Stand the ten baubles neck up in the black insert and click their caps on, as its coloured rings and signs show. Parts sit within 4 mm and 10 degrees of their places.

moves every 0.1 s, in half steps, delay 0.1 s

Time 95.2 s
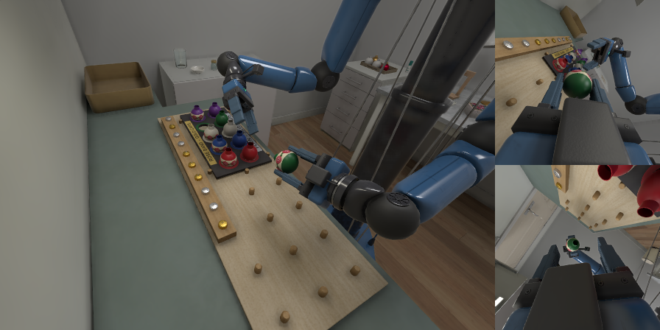C542 R505585381529540413552570549075e568566439 L524583350438515577549431553052e629562345

R531494449471496481500 L463496563529502519500
R529496450471496481500 L468496557526502517500
R524496457480496486500 L474498546518502511500
R520498469491498492500 L482500533511502506500
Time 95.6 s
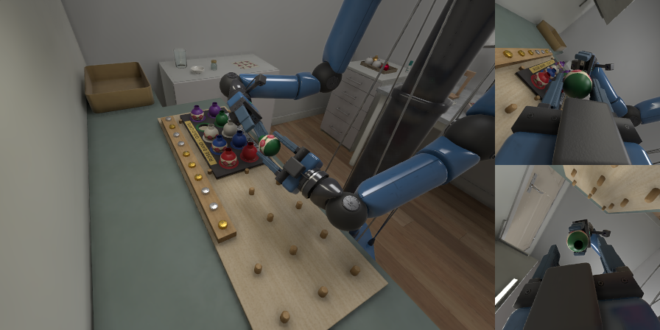C542 R512583370536515408561571535075e569566438 L515582364439489578560429537052e621560346

R511498482 L490498521
R505500493
hold
hold
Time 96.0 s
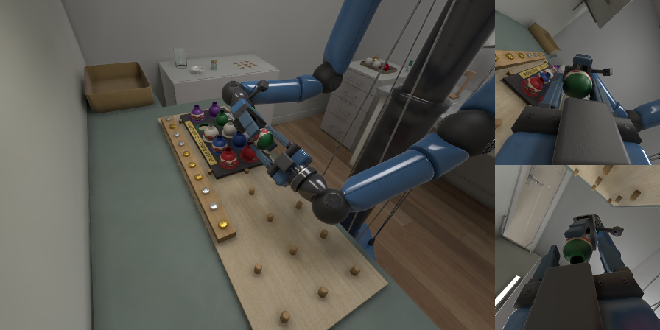C542 R515583365537510408563570533075e570566437 L513582369440483578562429533052e617558347

hold
R500498500500500500472
hold
hold
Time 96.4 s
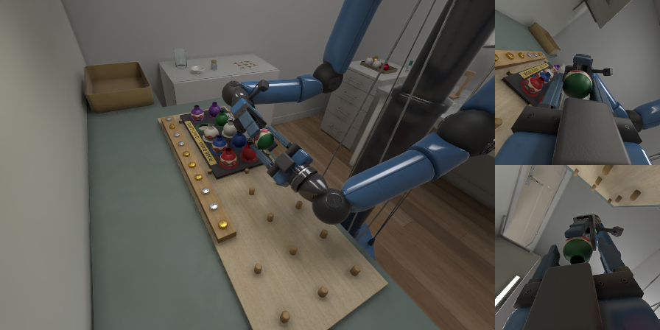C542 R515583365537510408563570533075e570566437 L513582369440483578562429533052e617558347

hold
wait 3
R500500500500500500495
L500500500500500500523
hold
